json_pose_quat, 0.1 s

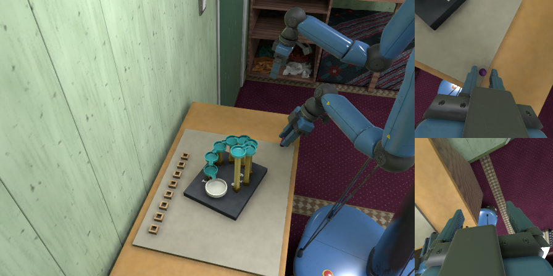R 523 -200 153, 17 0 -98, 0 -100 0, 94. L 389 64 42, 43 25 -87, 51 -86 0, 30. Camera 175 1003 935, 36 -63 -69, -88 -47 -3
{"right": {"position": [0.523, -0.200, 0.153], "rotation": [0.002, -0.996, -0.002, -0.087], "gripper": 0.094}, "left": {"position": [0.389, 0.064, 0.042], "rotation": [0.066, -0.932, -0.254, -0.250], "gripper": 0.030}}

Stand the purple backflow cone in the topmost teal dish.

{"left": {"position": [0.389, 0.065, 0.041], "gripper": 0.027}}
